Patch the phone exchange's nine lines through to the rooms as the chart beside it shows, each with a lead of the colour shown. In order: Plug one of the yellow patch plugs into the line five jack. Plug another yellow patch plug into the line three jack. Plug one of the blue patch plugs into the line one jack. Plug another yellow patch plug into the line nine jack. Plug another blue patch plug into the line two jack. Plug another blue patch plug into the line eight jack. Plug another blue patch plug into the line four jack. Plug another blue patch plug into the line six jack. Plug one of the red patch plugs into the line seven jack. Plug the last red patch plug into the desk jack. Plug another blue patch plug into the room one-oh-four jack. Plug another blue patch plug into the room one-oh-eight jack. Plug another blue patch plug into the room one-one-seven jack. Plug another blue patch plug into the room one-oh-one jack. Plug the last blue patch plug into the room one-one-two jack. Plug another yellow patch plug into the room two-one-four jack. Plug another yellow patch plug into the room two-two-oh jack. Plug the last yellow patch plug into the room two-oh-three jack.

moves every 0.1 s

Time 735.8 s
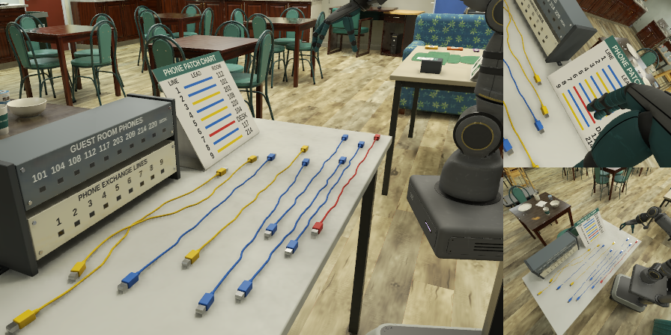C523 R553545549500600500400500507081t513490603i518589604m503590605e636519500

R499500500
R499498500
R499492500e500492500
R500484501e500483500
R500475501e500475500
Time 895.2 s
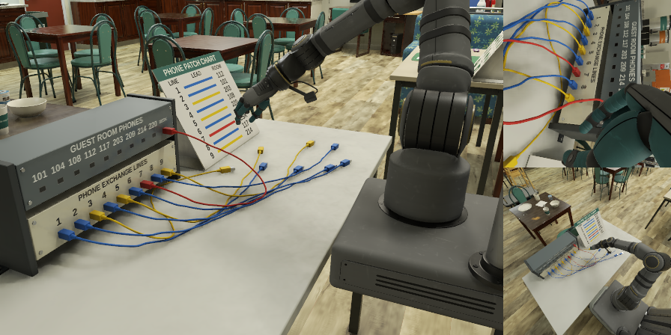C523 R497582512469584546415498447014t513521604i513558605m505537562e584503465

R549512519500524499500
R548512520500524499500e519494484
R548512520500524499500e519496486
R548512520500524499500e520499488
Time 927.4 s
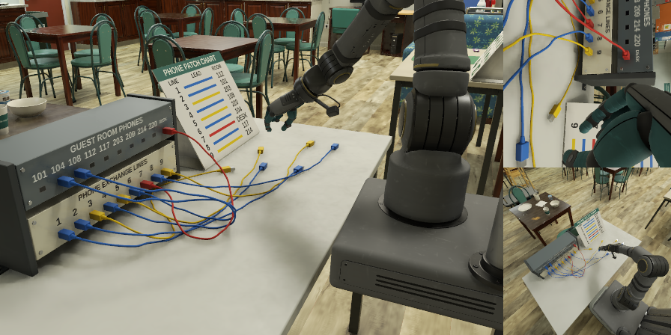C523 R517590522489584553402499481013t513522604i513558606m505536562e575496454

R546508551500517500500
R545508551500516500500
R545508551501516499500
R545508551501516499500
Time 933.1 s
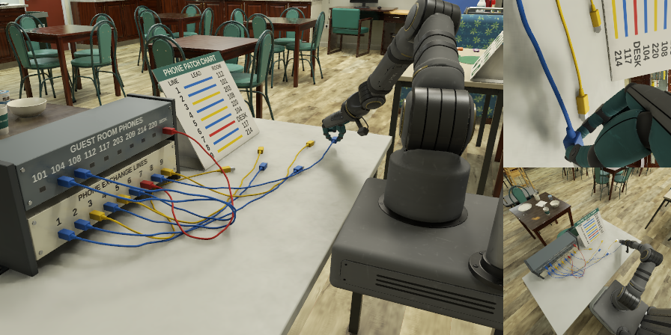C523 R560613572518584552405500532005t513527605i514550606m505537554e587522482

R482448476500486500500
R474452467499484500500
R466461460499483500500
R460473455499482500500
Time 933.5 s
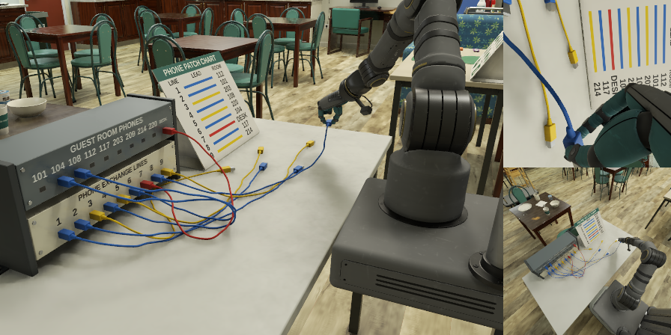C523 R553597563509584554401500516005t513526605i514550606m505538553e583510473

R456483451500482500500
R454490450500482500500
R453492449500483500500
R453493449499482500500
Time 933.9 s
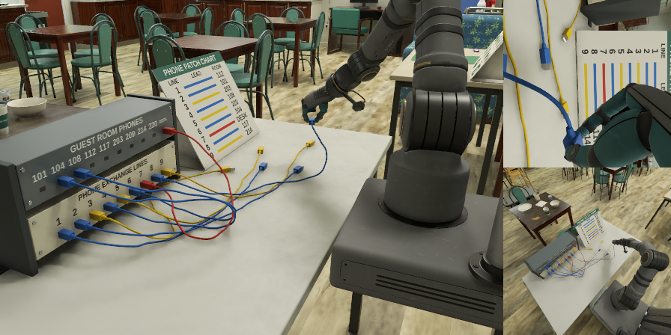C523 R538592547498583555400500496005t513526605i514550606m505538553e581503465

R453493449499482500500
R453493449499482500500
R453493450499483500500
R453493450499483500500
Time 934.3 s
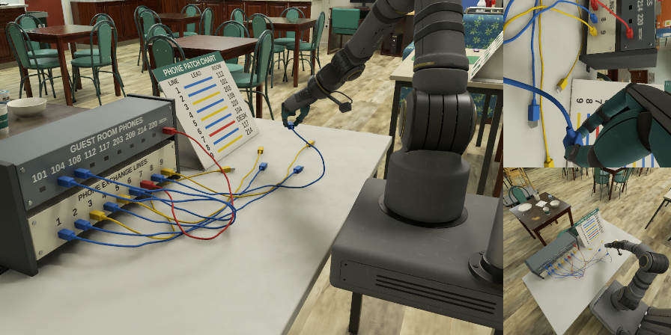C523 R522590530487584553403500477005t513526605i514550606m505538553e577499459

R453493450500483500500
R454493450500482500500
R454493450500482501500
R454493450499482501500
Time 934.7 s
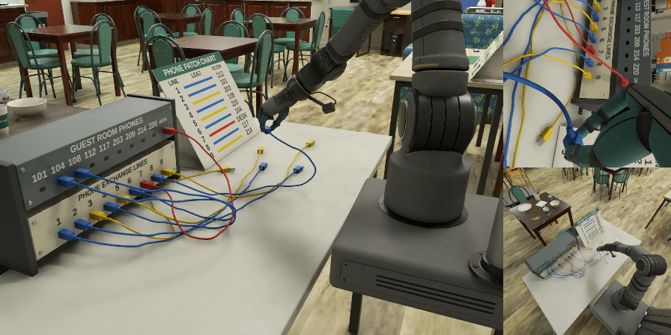C523 R507588513477584550409500458005t513526605i514550606m505538553e573496454

R454493450499483500500
R454492451499483500500
R453493450500483500500
R453493451500483500500
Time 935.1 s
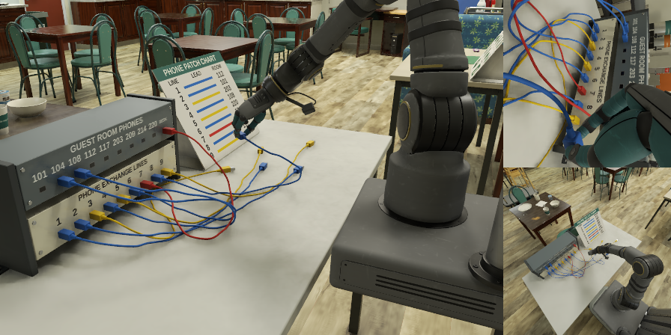C523 R491585496468584544419500441005t513526605i514550606m505538553e569495451

R454493451500483500500
R454492451499482501500
R454492450499482501500
R453492451499482501500
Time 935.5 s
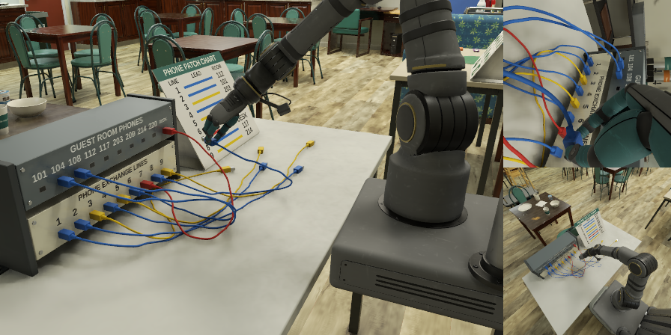C523 R476583480460584536432499426005t513526605i514550606m505538553e565496451

R453493451500483500500
R452493452500483500500
R451494454500483500500
R447497461499483501500
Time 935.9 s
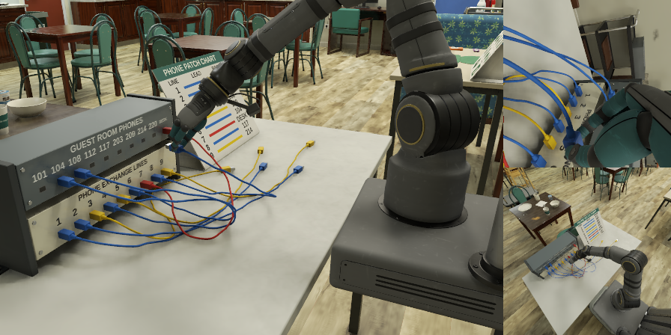C523 R460581464454584528448500415005t513526605i514550606m505538553e557499454

R444502470499483501500
R446508485500485501500
R452512498500488500500
R464513506500492500500
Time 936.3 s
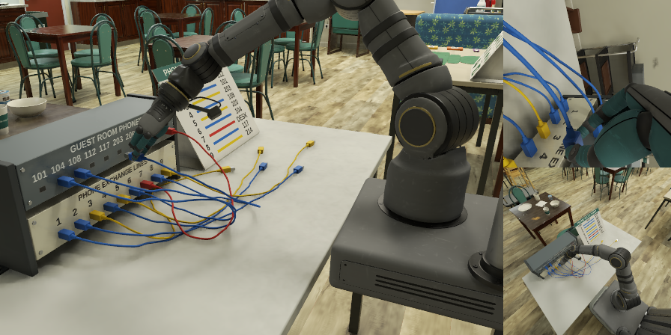C523 R442582456449584519464499407005t513526605i514550606m505538553e543509459

R474511509500495500500
R486506507t503511497i501489496m500500499
R493502504
hold
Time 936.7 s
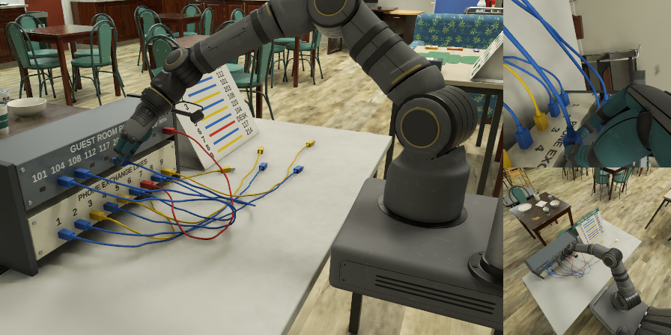C523 R436585458449584516468499405005t514526605i513550606m505538553e536515461

R500500501500500501500
hold
hold
hold
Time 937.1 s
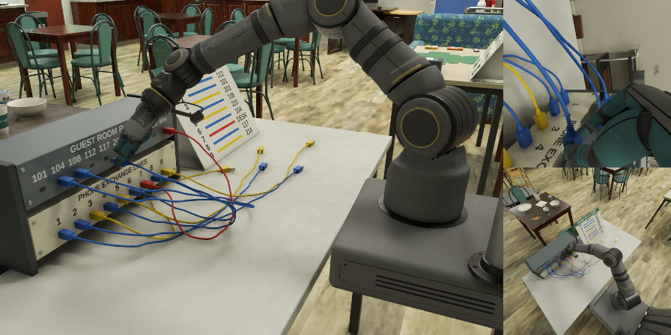C523 R435585458448584516468499405005t515526605i513550606m505538552e536515461

R498498501502499501500t500511497
R496498502503498502500
R493498503503497503500
R492499504502498502500
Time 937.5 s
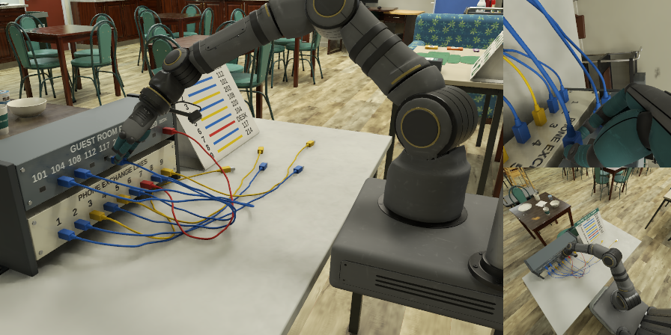C523 R434585459446582517471501404005t515526605i513550606m505538552e536515461

R492499504
R492500504
R494500503
hold
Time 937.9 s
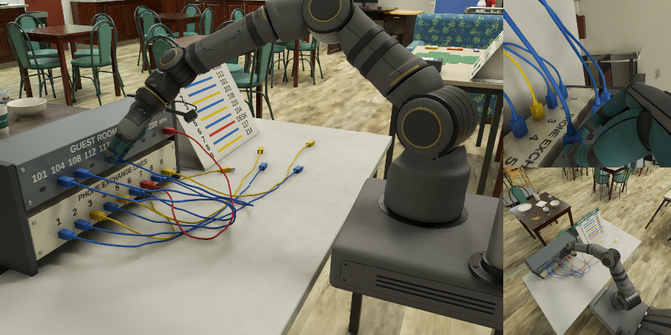C523 R432585459446582517471501404005t515526605i513550606m505538552e534517461

hold
Rt498511497
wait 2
R498501503t499519493i503482493m500500501
R497501504t501529487i506473486
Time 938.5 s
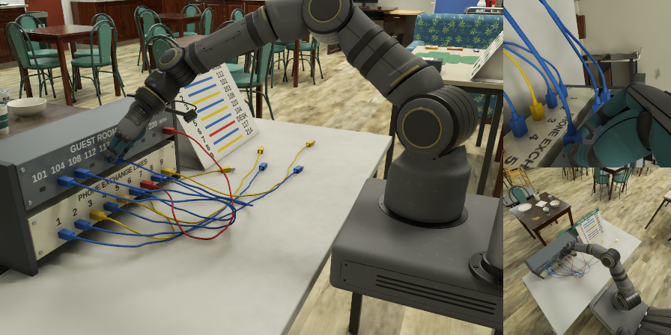C523 R432585459446582517471501404004t515527605i513550606m505538553e534518461

Rt501532484i506469483
Ri507469482
hold
hold
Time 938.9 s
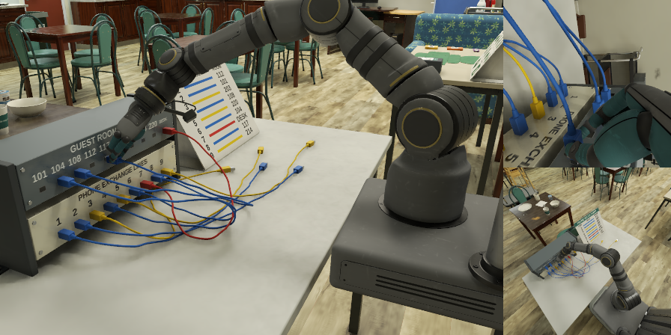C523 R431585460446582517471501404003t515528604i513550606m505538553e534518461

R498500502
R497500503
R496501504
R495501505
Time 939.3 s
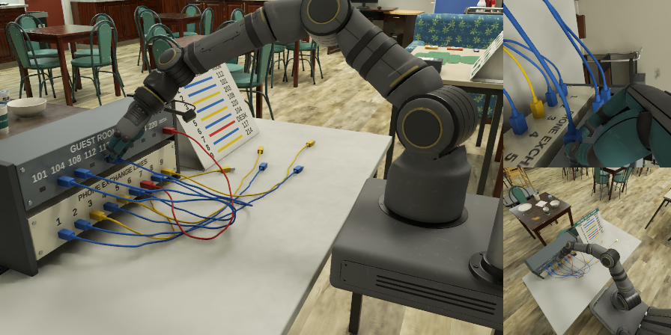C523 R431585460446582517471501404003t515528604i513550606m505538553e533518461

R494501505
R494501505
R494501506
R494501506
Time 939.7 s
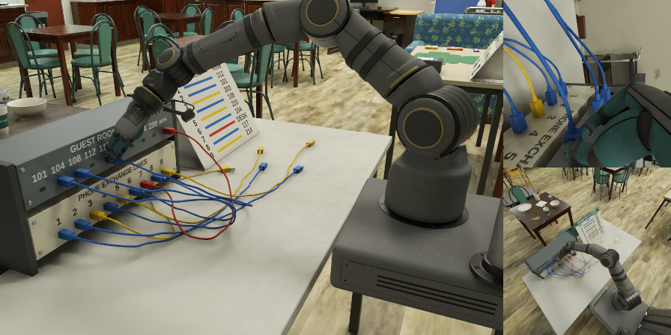C523 R431585460446582517472501404003t516529604i513550606m505538553e533519461

R494501507t499529486i507468482m500500499
R493502507
R493502507
R493502507
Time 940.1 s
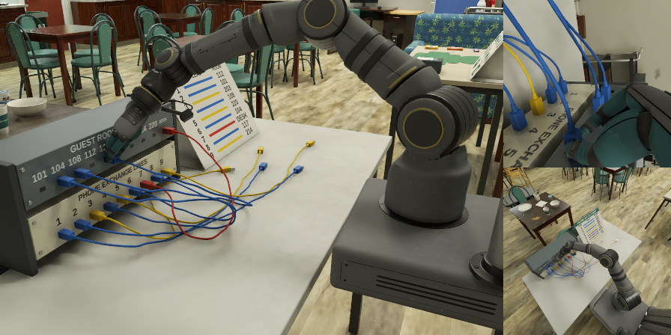C523 R430585461446582517472501404003t515529604i513550606m505538552e532520462

hold
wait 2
R499500502t498520492i504477490
R502498500t500505499i501494499
R503496499t500499500i500501500
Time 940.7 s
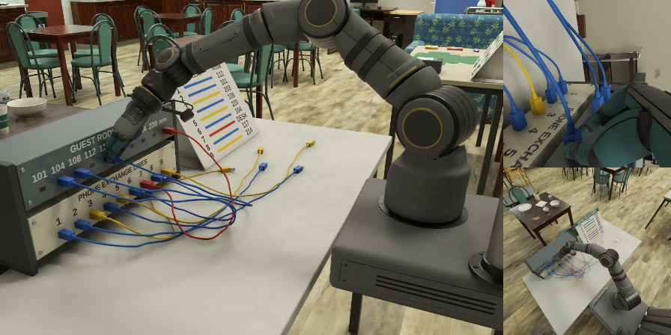C523 R430585461446582517471501404005t515528605i513552606m505538552e532520461

R503493499t500499500
R506485498t500498499i500501499
R511477495500501500500i500501499
R526475489500506500500t499494500i499506499m500500502
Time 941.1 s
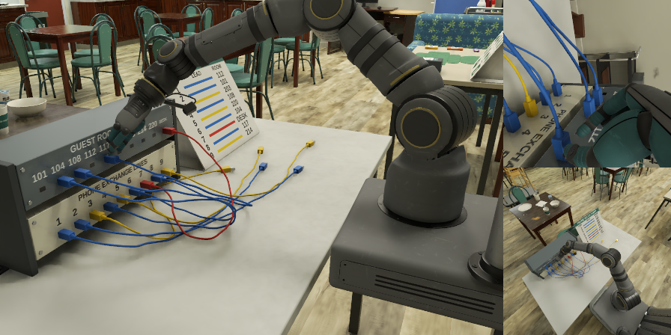C523 R432580460446582518470501405007t515526604i513553605m505538552e535516461

R541479485499512500500m500499506
R553488492499518499500t498496501m500499504
R557498504500521499500i500501500m500499506
R556506519500523499500
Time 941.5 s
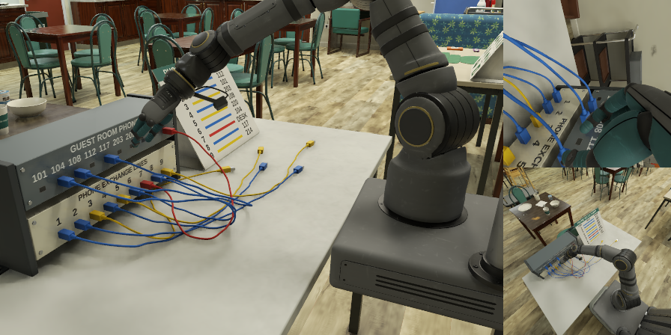C523 R449576458450582528452501412014t514521605i513558605m505536559e549503455

R552510529500523499500t499500500m500500504
R549512535499523499500
R547513538499523499500m500500502
R546514539499524499500e521489484
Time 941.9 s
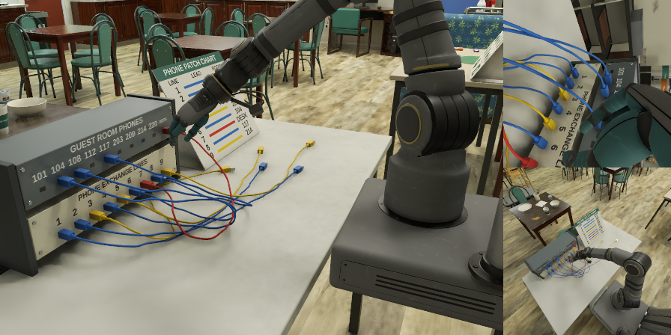C523 R465580470459582539431500428014t513521605i513558605m505536562e561497451

R545514539500524499500
R545513539500524499500
R545513540500524499500m500501500
R545513540499524499500
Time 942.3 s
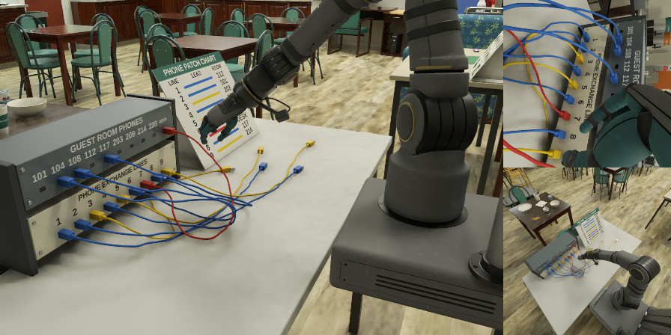C523 R480584483472583549414500449014t513521605i513558605m505536562e566494446

R543513539499523499500
R534510531500518499500e502498492
R524507522500512500500e496498491
R516505514500508500500e491498489
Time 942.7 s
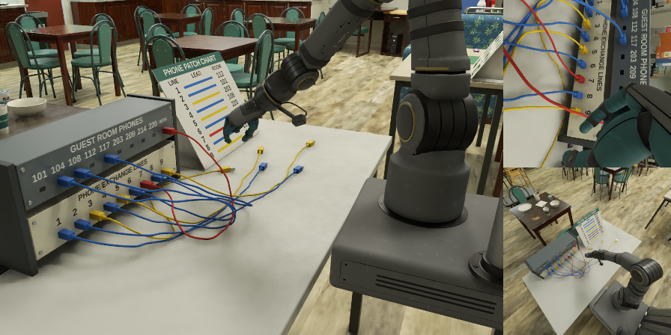C523 R492587493482583552406500467014t513521605i513558605m505537562e568493443

R512503511500507500500e489499488
R511503510500506500500e488499487
R511502511500506500500e488500488
R511502511500507500500e487501489
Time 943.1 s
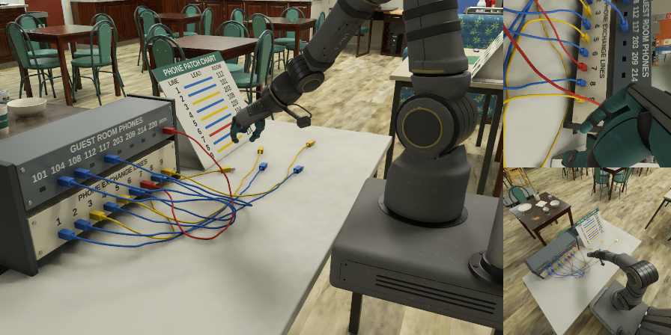C523 R495589496485583553404500473014t513521605i513558605m505537562e564493439

R513503514500508500500e486501489
R519505519500511500500e482502488
R525506524501513500500e479504489
R531507529501516499500e477505491
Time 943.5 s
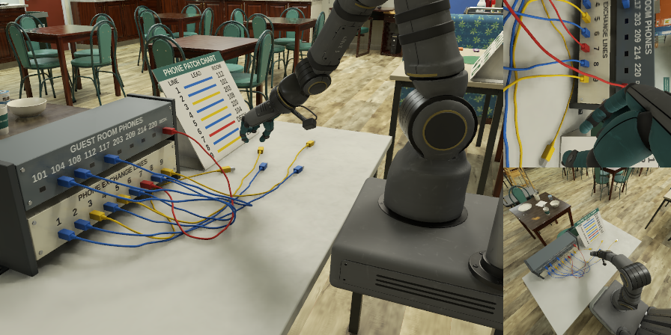C523 R502590502492584554401500485014t513521605i513558605m505537562e558493436

R537509534501520499500e474508494
R541511538500522500500e466513496
R543513541500523500500e456520498
R543515541500524500500e447528500
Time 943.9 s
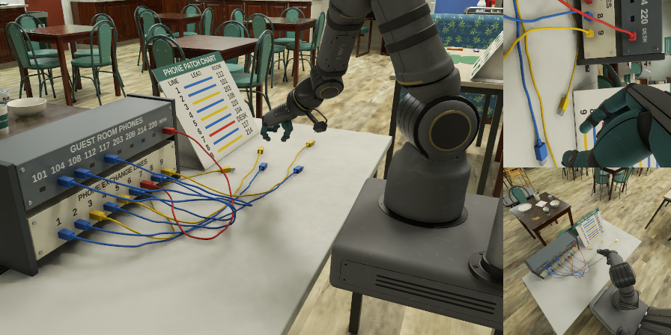C523 R516594514505584554400500509014t513521605i513558605m505537562e548497434

R542519540500524500500e440538504
R537524535500523500500e440547507
R528530527500520500500e444552507
R518531518500516500500e454550504
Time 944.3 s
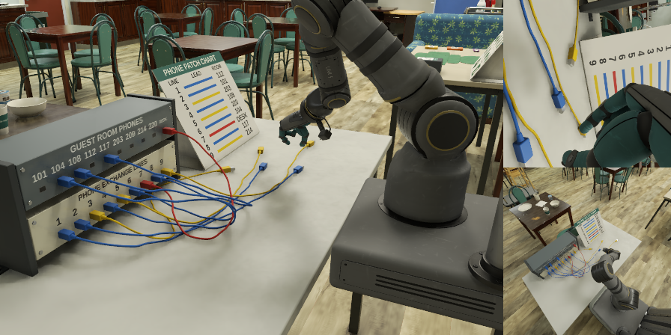C523 R528602525518584551406500534014t513521605i513558605m505537562e529511436

R509528509500512500500e466541500
R504520504501509500500e479529498
R501511501e489515497
R500505500e495507498
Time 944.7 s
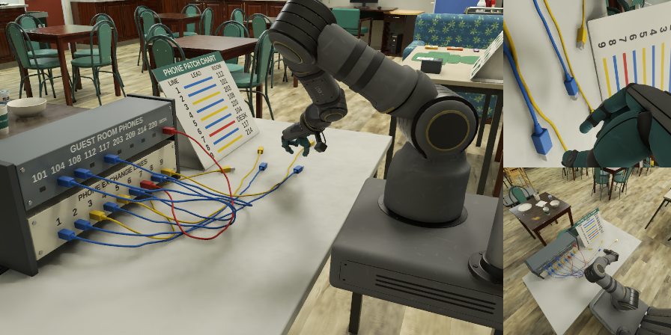C523 R529609527523584550410499543014t513521605i513558605m505537562e520522436

hold
hold
hold
R500507503
R500515505499499500500
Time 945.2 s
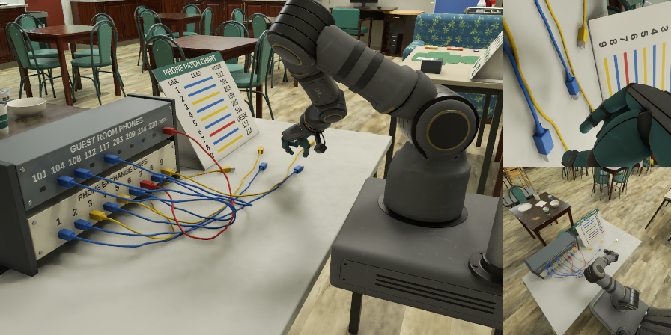C523 R529609527523584550410499543014t513521605i513558605m505537562e519523436

R500525508499498500500
R500530509e485537513
R501528507e486536509
R500521504500499500500
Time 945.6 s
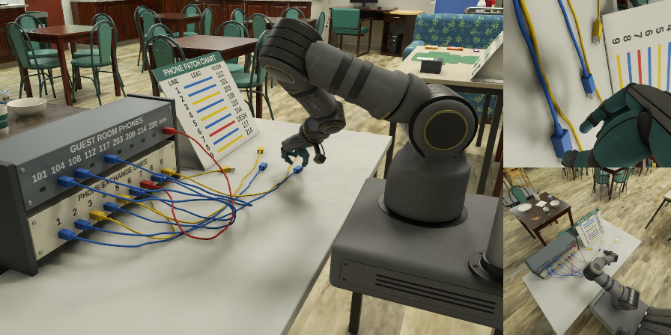C523 R529618529523584549409500542014t513521605i513558605m505537562e515532440

R501512501500499500500
hold
R500502500
hold
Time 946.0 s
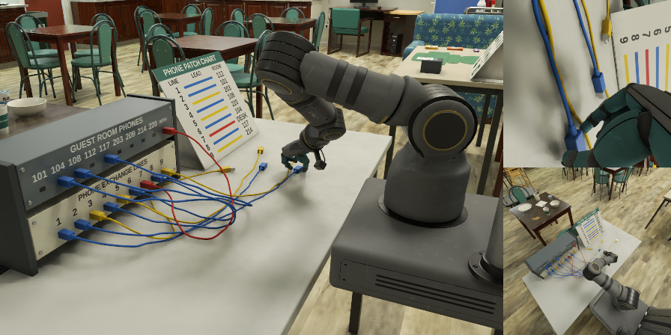C523 R529621529522584549409500541014t513521605i513558605m505537562e514536441

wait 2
Rt500506500i500496500
hold
Ri500495500
Rt500505500i500495500
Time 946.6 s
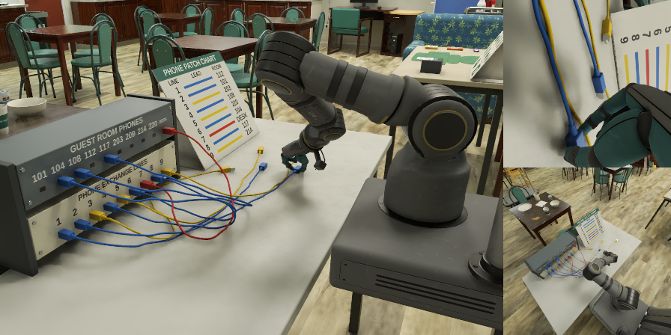C523 R529621530522584549409500541007t513526605i513554605m505537562e514536441

Rt499505500i500495500
Rt500501499i500499499
Rt501505498i501495498m500500499
Rt501509497i501491497m500500497
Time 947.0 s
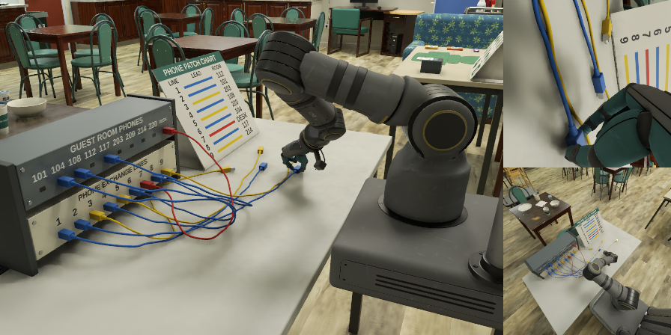C523 R529621530522584549409500541005t513527605i513553605m505537562e514536441

Rt501510497
Rm500500497
Ri501492498m500500497
hold
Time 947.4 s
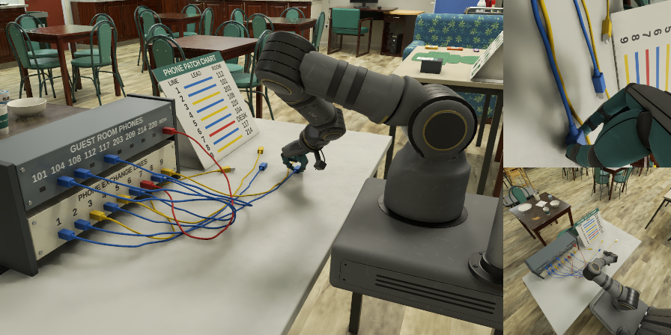C523 R529621530522584549409500541004t513528604i513552605m505537558e514536441

Rm500500497
hold
R500499500
R499492499500499500500m500500498
R498483497500498500500
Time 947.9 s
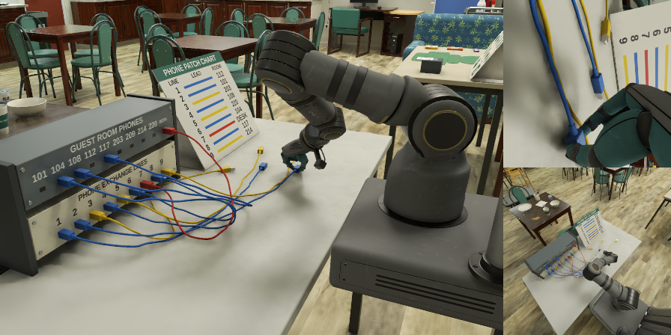C523 R529620529522584550408500540004t513528604i513552605m506537555e514535441

R496469494500494500500
R494458491500491500500m500501498
R488450483500486500500
R482447475500483500500
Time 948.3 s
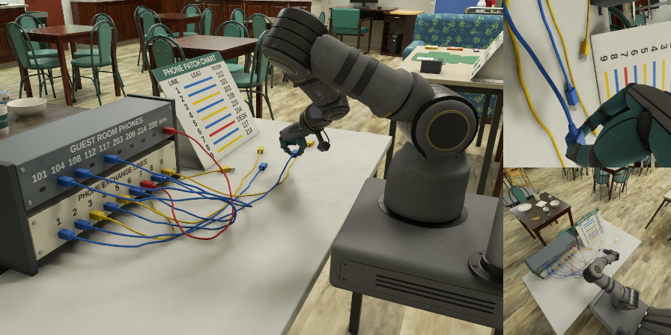C523 R526606526516584552405500530005t513528604i513552605m506538553e517526436

R474453465500481500500
R466462457499480500500
R460475452499480500500
R455483449499479500500
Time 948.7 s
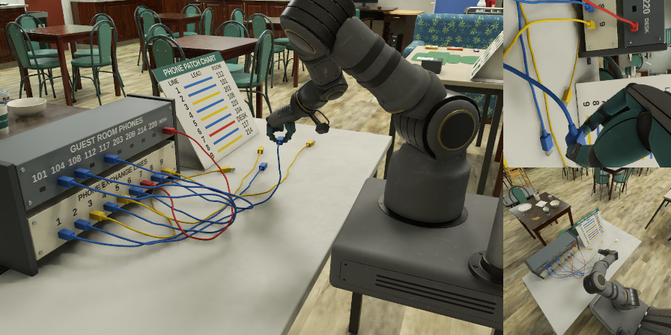C523 R515594512504584554400500508005t513528604i513552605m506538552e524515422

R453489448500479500500
R452491448500479500500
R453492447500480500500
R455492446500480500500
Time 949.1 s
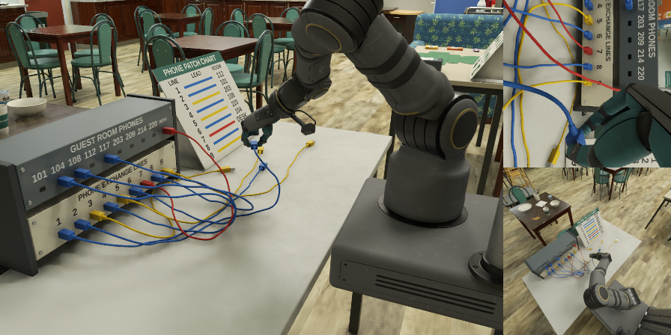C523 R499591494492584554401500485005t513528604i513552605m506538552e530513409

R456492445499480500500
R457492445499479500500
R457492445499479501500
R456492445499479501500
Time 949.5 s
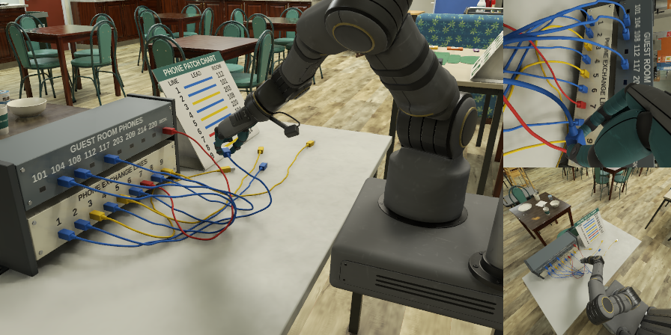C523 R484588476479584550407500462005t513528604i513552605m506538552e536512399

R456492446500480501500
R455491447500480500500
R455491447500480500500
R455491447499479500500
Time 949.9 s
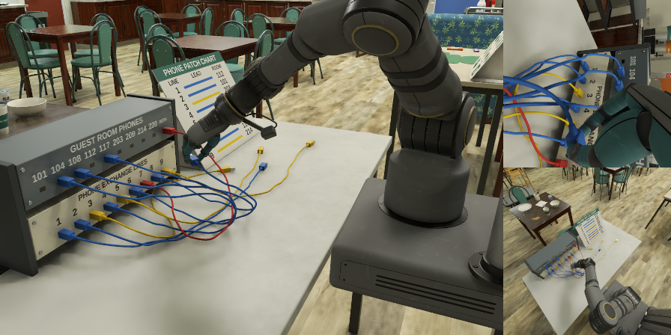C523 R469586458469584544418500442005t513528604i513552605m506538552e540512394

R455492447499479500500
R455492447499479501500
R455492447499480501500e492509497
R455491448500480501500e489511497
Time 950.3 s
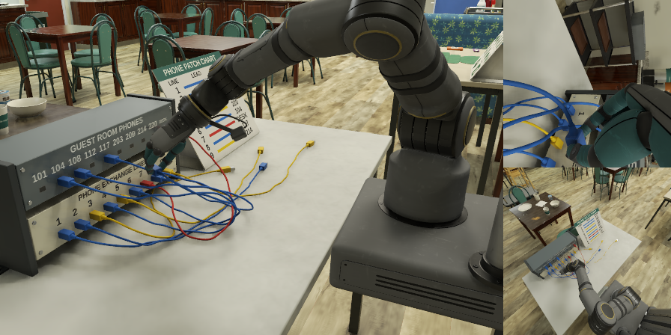C523 R454583440459584535434500425005t513528604i513552605m506538552e540513393

R454492448500480500500e485514499
R452493450500479500500e480516504
R447496457499479500500e471522510
R443501466499480501500e463528518
